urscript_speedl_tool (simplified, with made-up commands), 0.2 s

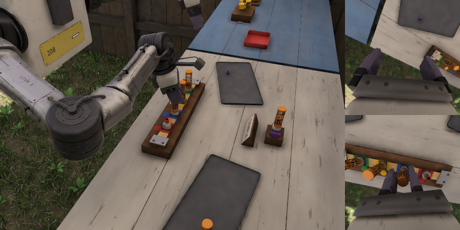R 11 518 728, 33 94 0, 2 0 -100, 30. L 95 423 1100, 31 95 0, -2 1 -100, 94. Camera 628, 0 63 78, 100 0 0

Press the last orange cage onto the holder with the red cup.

right: speedl(in_tool([0.043, 0.000, -0.124, 0.00, -0.04, 0.00]), a=5)
right: rq_move(153)
left: speedl(in_tool([0.000, 0.000, 0.000, 0.00, 0.00, 0.00]), a=5)
left: rq_move(1)
